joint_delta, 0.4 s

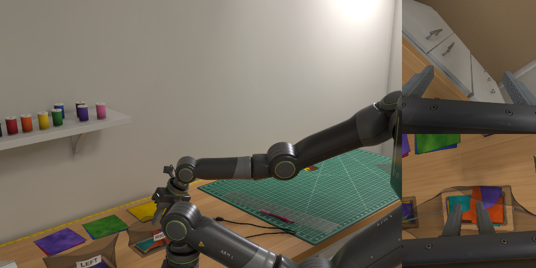R joints 61 10 28 7 -60 -126, 806 -238 969, 47 -5 -88, -67 -66 -33, 22. L joints 49 11 69 14 -116 8, 641 235 1015, 0 0 -100, 0 100 0, 110. Torso joints 825. Camera 491 1026 1648, 13 -95 -29, -99 -13 -3

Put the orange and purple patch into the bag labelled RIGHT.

R409497797477333523540
